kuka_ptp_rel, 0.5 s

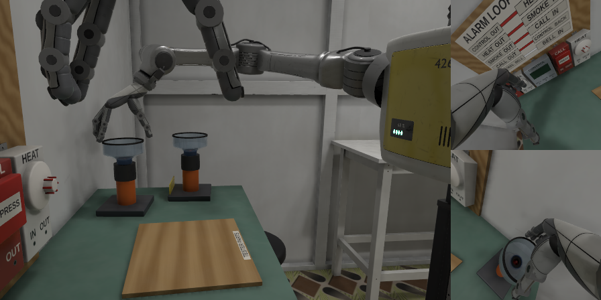R joints 79 76 -76 79 -92 54 -158, 721 -384 213, -3 2 -100, 100 2 -3, 104, tips 8 -16 131, 26 113 135, 6 115 134, -12 112 131. L joints 73 70 -44 121 71 -91 63, 636 259 348, 0 0 -100, -100 0 0, 104, tips 9 10 133, 25 -112 135, 7 -113 135, -11 -113 131. Torso joints 717. Base. Camera 639 526 347, -21 -96 -19, -98 22 1

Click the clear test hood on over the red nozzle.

R: PTP_REL {A1 4.43, A2 9.45, A3 2.69, A4 15.29, A5 0.04, A6 7.16, A7 7.64}
R: SET_thumb({thumb_x 0.9, thumb_y 1.1, thumb_z 0.5})
R: SET_index({index_x -0.6, index_y 2.9, index_z -1.3})
R: SET_middle({middle_x 0.0, middle_y 0.8, middle_z -0.8})
R: SET_ring({ring_x 0.0, ring_y 4.8, ring_z -2.9})
L: PTP_REL {A1 0.04, A2 -0.11, A3 -0.07, A4 -0.17, A5 -0.04, A6 0.00, A7 -0.07}
